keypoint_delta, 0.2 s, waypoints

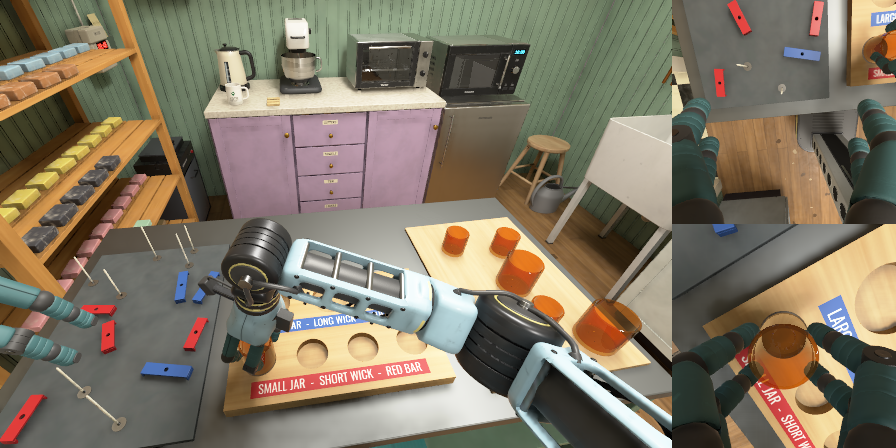R -130 470 273, -18 98 6, 33 0 94, 36, tips 19 -26 130, 19 26 130, -19 25 130, -19 -26 131. L -329 282 169, -1 98 21, 100 0 4, 112, tips 19 66 131, 19 -66 131, -19 -66 131, -19 66 131. Base. Camera 548, 0 62 78, 100 0 0

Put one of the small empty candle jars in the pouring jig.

R500507500505499514495499486t499514497i501475491m501476491r501524492 L500500500 B500500500
